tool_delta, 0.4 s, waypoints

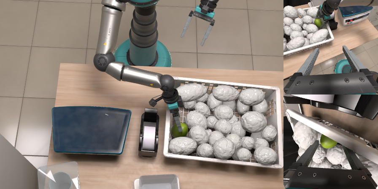R 204 1616 563, 30 85 -44, -4 47 88, 80. L 256 1435 880, -32 74 -59, -93 -11 36, 80. Camera 1709, 2 92 39, 100 -2 0

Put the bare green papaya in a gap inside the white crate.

R489480418500500500500
